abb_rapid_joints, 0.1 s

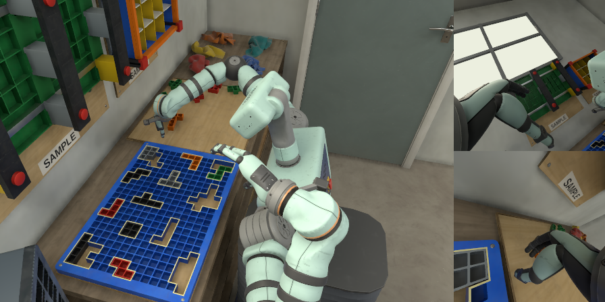R joints 121 65 -105 96 104 -99 141, 628 -266 77, 0 1 -100, 61 -79 -1, 35, tips 12 15 104, 18 63 105, 3 63 105. L joints 157 133 -36 130 156 -93 80, 197 265 474, 65 -49 -58, -63 7 -77, 81, tips 13 10 103, 18 -89 104, 3 -90 105. Torso joints 120. Base. Camera 76 763 954, 20 -73 -65, -96 -27 2
T_ROB_R: MoveAbsJ [121.1,64.6,-105.3,96.4,104.0,-98.6,141.4], vmax, fine, tool0;
T_ROB_R: g_MoveTo 35.5;
T_ROB_R: Set_thumb [12.4,15.2,104.3];
T_ROB_R: Set_index [17.6,63.2,105.2];
T_ROB_R: Set_middle [3.2,63.5,104.8];
T_ROB_L: MoveAbsJ [156.8,132.8,-36.5,129.9,155.9,-92.8,79.8], vmax, fine, tool0;
T_ROB_L: g_MoveTo 80.6;
T_ROB_L: Set_thumb [12.7,10.3,103.3];
T_ROB_L: Set_index [17.8,-89.0,104.3];
T_ROB_L: Set_middle [3.4,-89.5,105.2];
Set_torso [120.5];
Set_base [0.0,0.0,0.0];

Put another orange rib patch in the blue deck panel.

T_ROB_R: MoveAbsJ [120.3,68.5,-106.8,93.8,105.0,-100.1,142.2], vmax, fine, tool0;
T_ROB_R: g_MoveTo 35.6;
T_ROB_R: Set_thumb [12.6,14.7,104.3];
T_ROB_R: Set_index [17.5,62.6,105.1];
T_ROB_R: Set_middle [3.3,62.8,104.8];
Set_base [0.1,-0.1,0.0];
